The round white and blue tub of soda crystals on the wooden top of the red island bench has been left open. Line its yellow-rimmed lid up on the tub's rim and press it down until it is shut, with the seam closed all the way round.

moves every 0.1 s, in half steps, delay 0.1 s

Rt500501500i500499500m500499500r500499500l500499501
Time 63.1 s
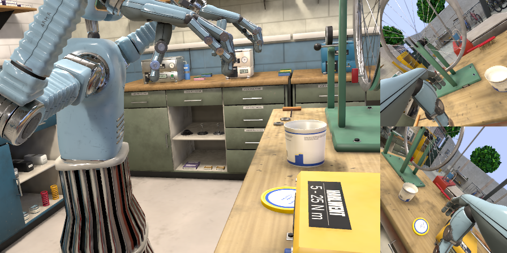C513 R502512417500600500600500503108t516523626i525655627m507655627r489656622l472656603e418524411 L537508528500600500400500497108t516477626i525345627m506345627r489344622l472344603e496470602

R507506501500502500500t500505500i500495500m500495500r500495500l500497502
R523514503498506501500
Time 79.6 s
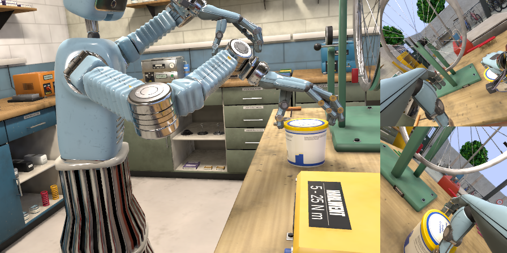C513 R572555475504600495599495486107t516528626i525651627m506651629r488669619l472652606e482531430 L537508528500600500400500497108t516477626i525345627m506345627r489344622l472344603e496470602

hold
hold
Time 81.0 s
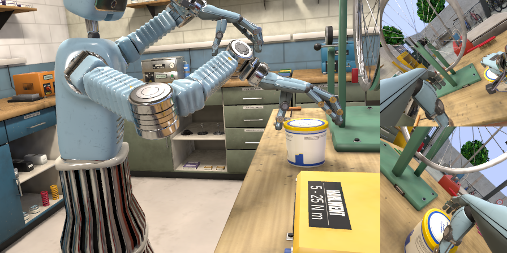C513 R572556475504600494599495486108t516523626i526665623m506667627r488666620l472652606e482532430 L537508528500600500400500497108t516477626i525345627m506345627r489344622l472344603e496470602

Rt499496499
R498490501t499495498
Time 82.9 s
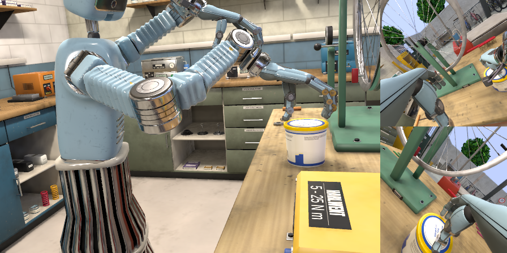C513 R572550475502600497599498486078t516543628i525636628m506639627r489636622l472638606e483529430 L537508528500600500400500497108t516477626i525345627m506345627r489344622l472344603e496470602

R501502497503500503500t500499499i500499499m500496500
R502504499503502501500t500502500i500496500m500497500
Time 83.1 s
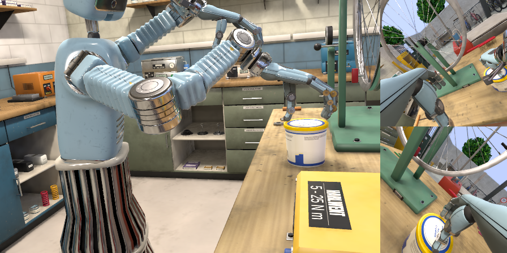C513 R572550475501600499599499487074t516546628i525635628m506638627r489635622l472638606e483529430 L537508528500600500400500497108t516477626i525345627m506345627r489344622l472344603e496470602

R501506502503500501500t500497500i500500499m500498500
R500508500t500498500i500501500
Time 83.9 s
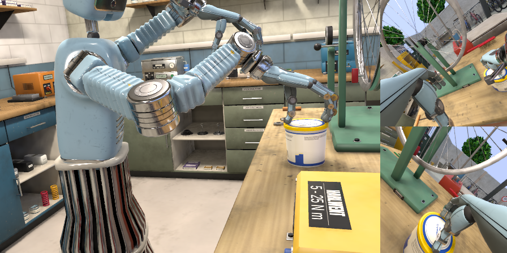C513 R573552475502600500599498486075t516543628i524634627m506635627r489635622l472638606e482530429 L537507528500600500400500497108t516477626i525345627m506345627r489344622l472344603e496470602

R500532500 L502500499
R500536500i501500501m500499501
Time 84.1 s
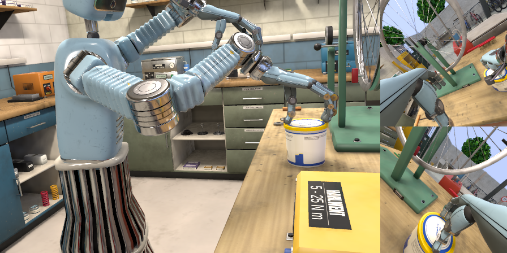C513 R573552475502600500599498486075t516543628i525634627m506634627r489635622l472638606e482530429 L537507528500600500400500497108t516477626i525345627m506345627r489344622l472344603e496470602

R497540499t501500500
R497546499m500500501
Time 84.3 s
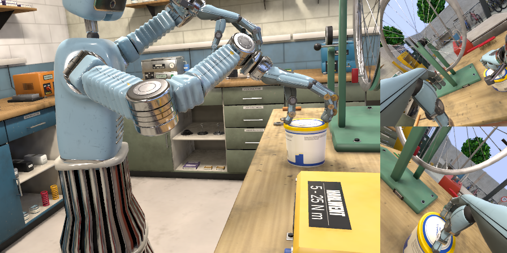C513 R573552475503600500599497486075t516543627i525634627m506634627r489635622l472638606e482530429 L536507528500600500400500497108t516477626i525345627m506345627r489344622l472344603e496470602

R497550499t501501500
R504502498500500500500
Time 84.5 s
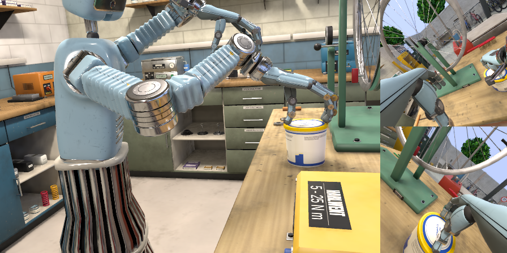C513 R573552475503600500599497486075t516543627i525634627m506634627r489635622l472638606e481530429 L536507528500600500400500497108t516477626i525345627m506345627r489344622l472344603e496470602

Ri501501501
R504504500500500500500
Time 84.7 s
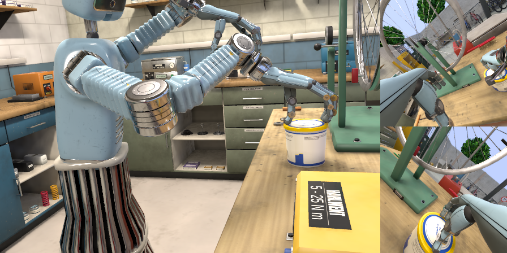C513 R574552474503600500599497486075t516543628i525634628m506634627r489635622l472638606e482530429 L537508528500600500400500497108t516477626i525345627m506345627r489344622l472344603e496470602

Ri500501500
Ri499500500
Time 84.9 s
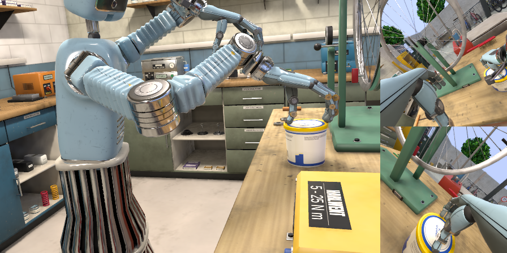C513 R573552474502600500599498486075t516544628i526635628m506634627r489635622l472638606e482530429 L537507528500600500400500497108t516477626i525345627m506345627r489344622l472344603e496470602

hold
R500500500t500490499i499510500m500511500r500509500l500510500
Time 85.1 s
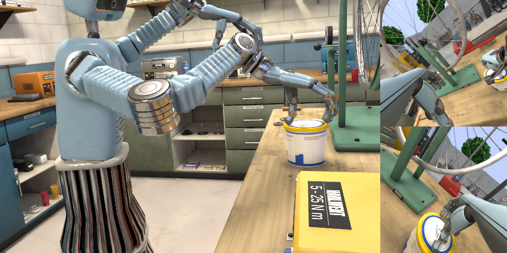C513 R573552475502600500599498486074t516544628i525635628m506634627r489635622l472638606e482530429 L537507528500600500400500497108t516477626i525345627m506345627r489344622l472344603e496470602

R498486501t500483500i499514499m500516498r500511500l500515499
R497468497t500480497i500516499m500516499r500511500l500513498
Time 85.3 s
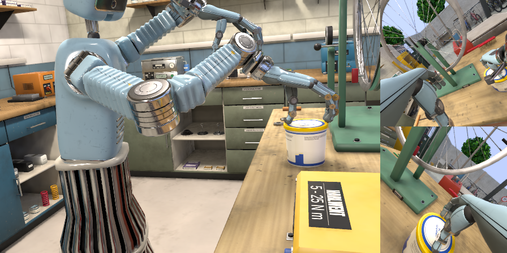C513 R573551474502600500599498486091t516536628i524643628m507643627r489643623l472649606e482529429 L537508528500600500400500497108t516477626i525345627m506345627r489344622l472344603e496470602

R490444492t500491498i500507499m500507499r500508500l500504499
R479430483m500501501l501499501 L498500501
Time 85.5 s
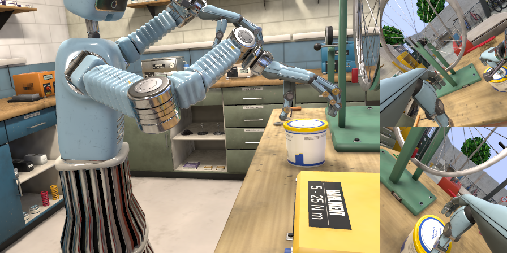C513 R572545474502600500599498486108t516525626i524651627m507651627r489648623l472653605e482527429 L537507528500600500400500497108t516477626i525345627m506345627r489344622l472344603e496470602

R470428472t500502500i500499500
R465434466t500502501
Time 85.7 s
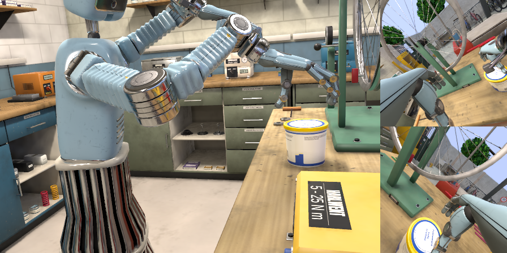C513 R568535470503600500599498486107t516527626i524650627m507650627r489650623l473652606e480522426 L537508528500600500400500497108t516477626i525345627m506345627r489344622l472344603e496470602

R465448467
R470464472
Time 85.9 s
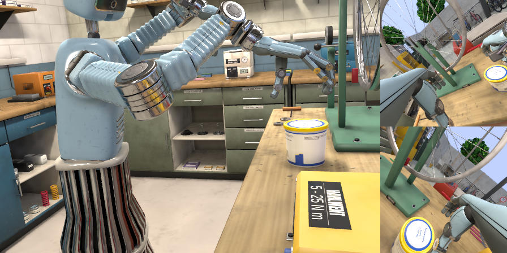C513 R565530466503600500599497486105t517529627i524650627m507650627r489650623l473652606e477519424 L537508528500600500400500497108t516477626i525345627m506345627r489344622l472344603e496470602

R477478480
R485486487l500501500
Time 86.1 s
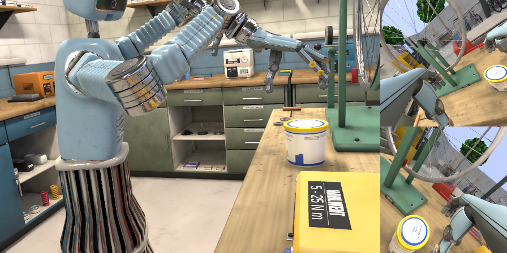C513 R562528464503600500599498486105t517528627i524650627m507650627r489650623l473652606e474517422 L537508528500600500400500497108t516477626i525345627m506345627r489344622l472344603e496470602

R493494494
hold
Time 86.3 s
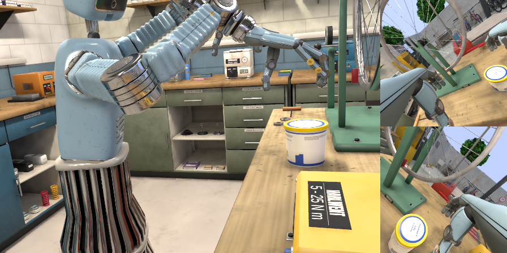C513 R562528464503600500599498486105t517528626i524650627m507650627r489650623l473652606e473516421 L537508528500600500400500497108t516477626i525345627m506345627r489344622l472344603e496470602

hold
hold
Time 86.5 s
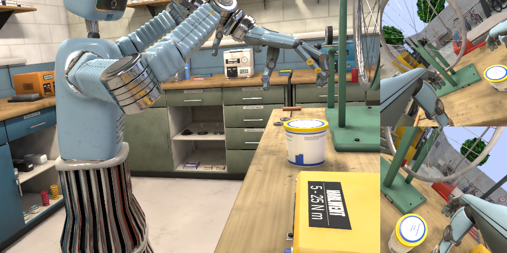C513 R562528464502600500599498486106t517528626i524650627m507650627r489650623l473652606e474516421 L537508528500600500400500497108t516477626i525345627m506345627r489344622l472344603e496470602

hold
hold
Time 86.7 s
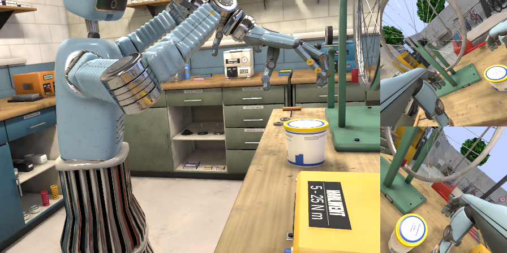C513 R562528464502600500599498486106t517528626i524650627m507650627r489650623l473652606e474516421 L537508528500600500400500497108t516477626i525345627m506345627r489344622l472344603e496470602

hold
hold
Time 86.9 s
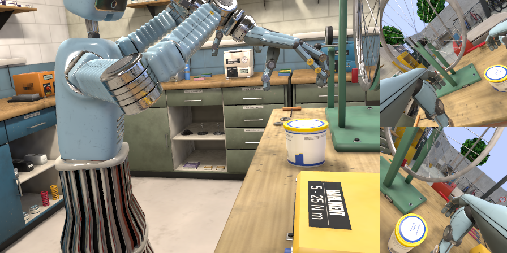C513 R562528464502600500599498486106t517528626i524650627m507650627r489650623l473652606e474516421 L537508528500600500400500497108t516477626i525345627m506345627r489344622l472344603e496470602

hold
hold
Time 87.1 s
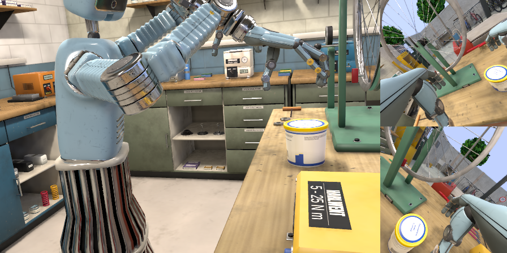C513 R562528464502600500599498486106t517528626i524650627m507650627r489650623l473652606e474516421 L537508528500600500400500497108t516477626i525345627m506345627r489344622l472344603e496470602

done
